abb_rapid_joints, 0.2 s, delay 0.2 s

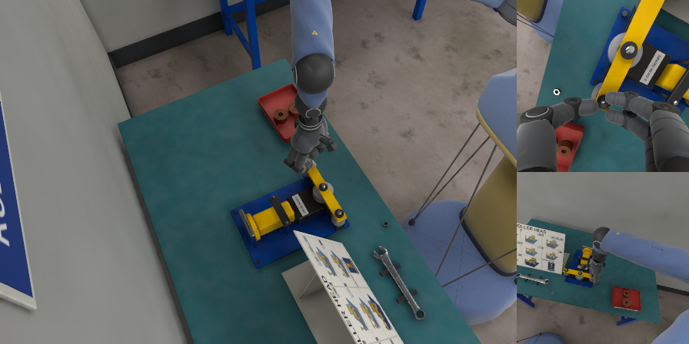R joints 109 46 -117 124 -72 3 141, 625 -245 120, 0 0 -100, 91 41 0, 10, tips 0 -19 159, 15 13 160, -15 15 161. Torso joints 751. Base. Camera 909 352 1182, -11 -50 -86, -93 35 -8
MoveAbsJ [108.8,46.1,-117.4,123.7,-71.8,2.9,141.0], vmax, fine, tool0;
g_MoveTo 10.1;
Set_thumb [0.0,-18.6,158.7];
Set_index [15.2,13.0,160.4];
Set_middle [-15.2,15.0,160.9];
Set_torso [751.3];
Set_base [0.0,0.0,0.0];

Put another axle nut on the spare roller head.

MoveAbsJ [108.9,46.1,-117.4,123.8,-71.9,3.1,141.0], vmax, fine, tool0;
g_MoveTo 19.1;
Set_thumb [0.0,-23.9,158.7];
Set_index [15.2,23.1,160.4];
Set_middle [-15.2,22.6,160.0];
